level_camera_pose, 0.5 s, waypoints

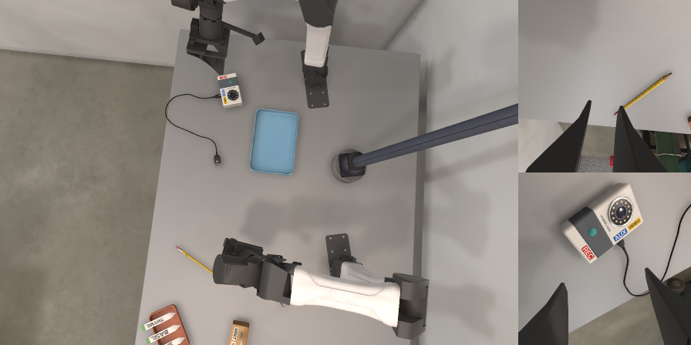R -88 891 442, -17 90 -40, -8 -42 -91, 75. L -20 877 -103, -41 90 15, -30 2 -95, 26. Camera 1845, 2 99 13, 100 -2 0
R478723361483590460492458409075 L495719224459590515470502405026

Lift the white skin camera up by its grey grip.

R478725360491590457460457419075 L493715240453587516442484420026
